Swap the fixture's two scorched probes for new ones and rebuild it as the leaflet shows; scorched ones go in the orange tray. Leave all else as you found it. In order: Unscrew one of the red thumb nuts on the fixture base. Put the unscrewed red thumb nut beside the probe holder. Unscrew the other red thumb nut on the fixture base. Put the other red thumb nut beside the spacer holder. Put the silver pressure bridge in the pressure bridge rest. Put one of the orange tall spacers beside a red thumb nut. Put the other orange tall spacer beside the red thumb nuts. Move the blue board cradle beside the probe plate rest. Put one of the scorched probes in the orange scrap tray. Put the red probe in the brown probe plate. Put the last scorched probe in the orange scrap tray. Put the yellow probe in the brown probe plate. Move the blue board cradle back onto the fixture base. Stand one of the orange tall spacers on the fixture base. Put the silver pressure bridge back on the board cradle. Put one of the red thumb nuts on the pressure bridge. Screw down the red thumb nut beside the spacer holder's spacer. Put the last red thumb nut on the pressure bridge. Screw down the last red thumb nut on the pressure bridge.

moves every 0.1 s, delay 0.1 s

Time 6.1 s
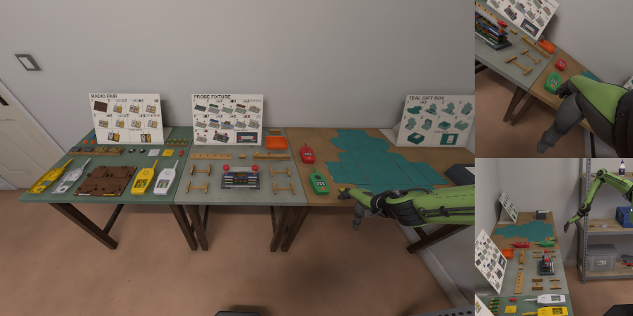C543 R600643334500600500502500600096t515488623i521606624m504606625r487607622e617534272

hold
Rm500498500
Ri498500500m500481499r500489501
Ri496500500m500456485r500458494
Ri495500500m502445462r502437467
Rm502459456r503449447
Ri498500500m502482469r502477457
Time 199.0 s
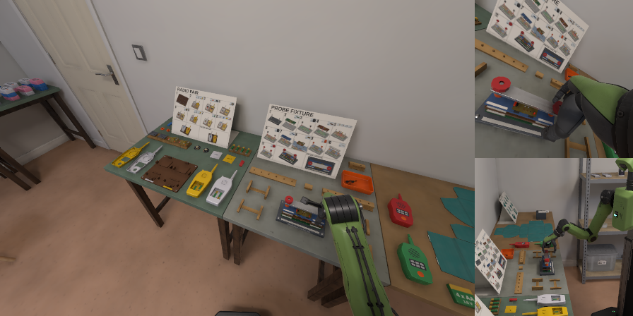C543 R579648332500600500561500579042t515508624i517587625m507543574r490540565e578631246

R497499474500502500500i499500500
R484499480500494500500i499496500
R478499494500489500500i500494501
R478499511500488500500i502492501
R485500525500491500500i503496501
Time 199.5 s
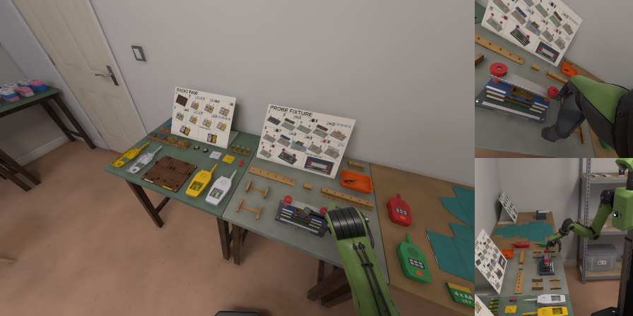C543 R575648324500600500557500582041t515508624i513585625m507543574r490540565e575633241

R500501531500497500500
R514501524500504500500i502506500
R524501508500510500500i500509500
R522500498500511500500i499508500
R513500496
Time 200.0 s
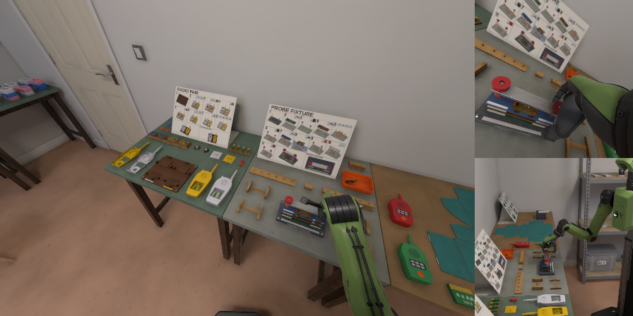C543 R579648332500600500561500579042t515508624i517587625m507543574r490540565e578631247

hold
Ri499498500
hold
hold
R500500487500502500500
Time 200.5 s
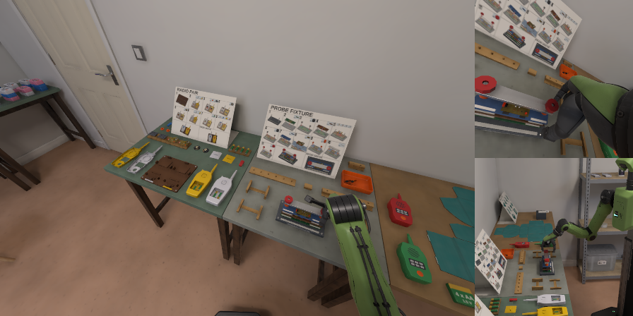C543 R581648332500600500563500577042t515508624i515586625m507543574r490540565e578631247

R497500475
R487500476500497500500
R478500486500490500500i501496500
R477500504500488500500i502496500
R481500520500489500500
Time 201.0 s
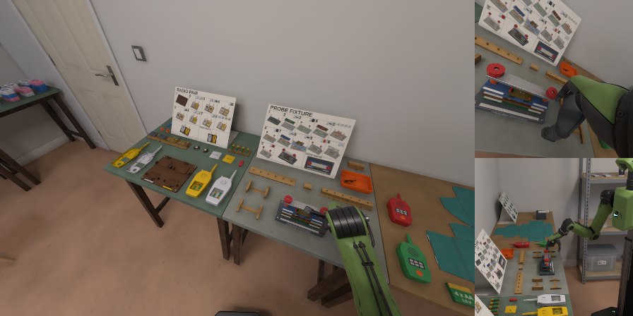C543 R575648323500600500558500581042t515508624i512586625m507543574r490540565e576633240

R494501529500495500500
R510501528500502500500
R521500514500509500500i500504500
R524500499500512500500i499503500
R519500494500510500500
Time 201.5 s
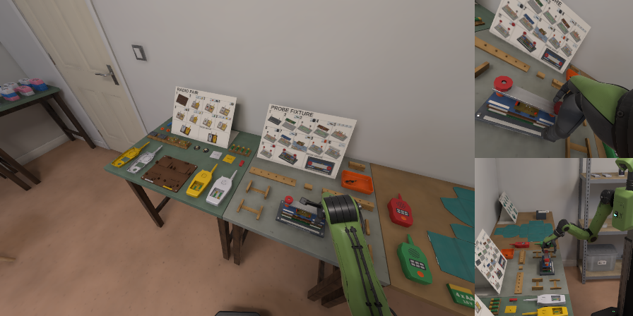C543 R578648333500600500559500580041t515508624i516585625m507543574r490540566e577631247

R511499496500507500500
R505499499
hold
R501500500
hold
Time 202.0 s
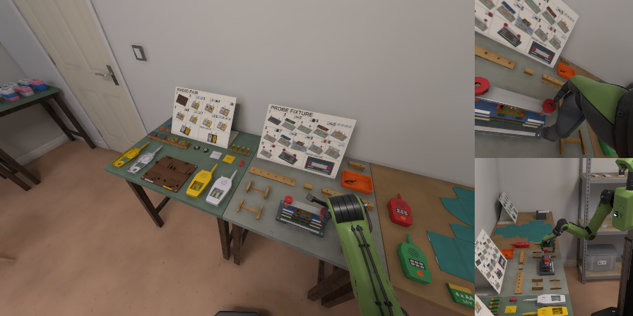C543 R583648332500600500566500575041t515508624i515586625m507543574r490540565e579630247

R500499500
R500495500500501500500
R499489500t500496500i500503500
R498480501501502500500t500488500i500512500
R497471502500502500500t500481499i500519499
R492464505500500500500t500484498i500516498
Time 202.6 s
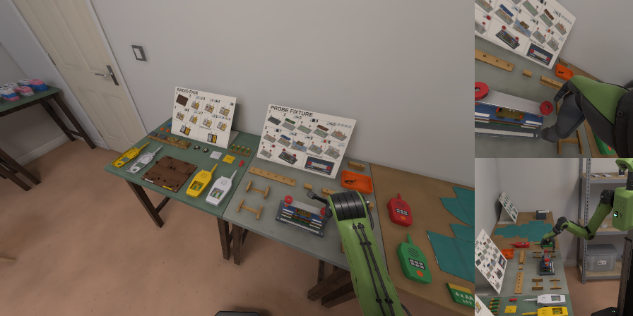C543 R583642332500600500568500573053t515501624i515594625m507543574r490540566e580629252

R487460508500496500500t500491499
R486463508501493499500
R487469507502492498500t500499500
R490478505502493498500
R494487503502494498500
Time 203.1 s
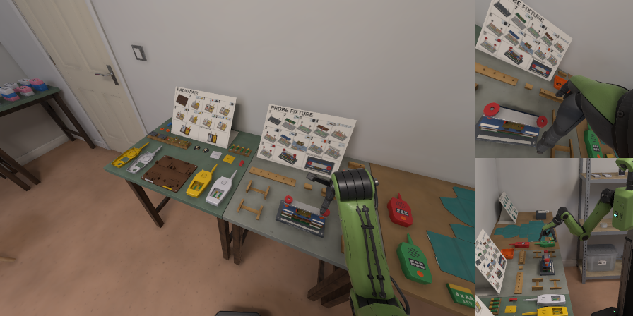C543 R576623336502600503560497580070t515488623i515603625m507543574r490540565e576627265

R498495501
R499498500
hold
hold
hold
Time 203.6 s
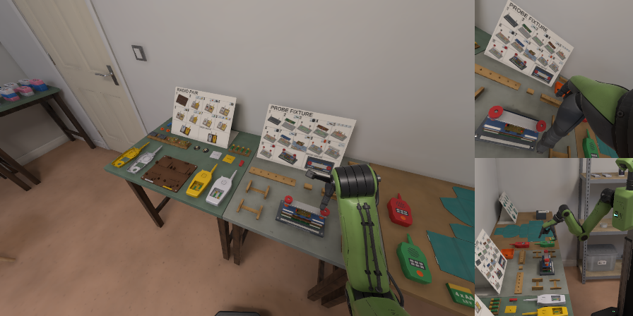C543 R575620336503600504557495582071t515488623i515603625m507543574r490540566e576627266

hold
hold
hold
hold
hold
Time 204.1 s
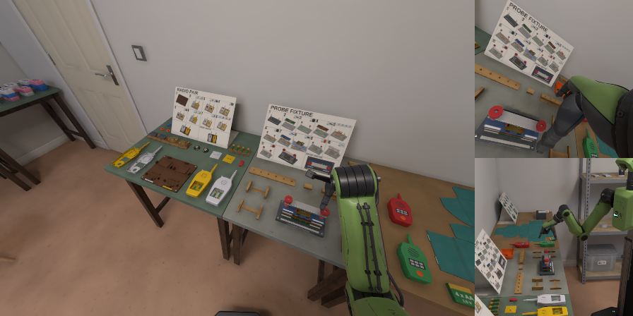C543 R575620336503600504557495582071t515488623i515603625m507543574r490540566e576627266

hold
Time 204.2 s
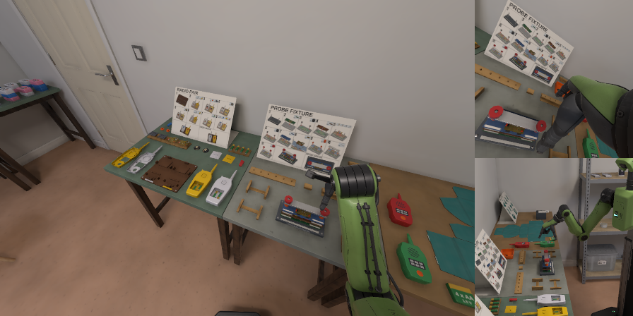C543 R575620336503600504557495582071t515488623i515603625m507543574r490540566e576627266

hold
hold
hold
hold
hold
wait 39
done
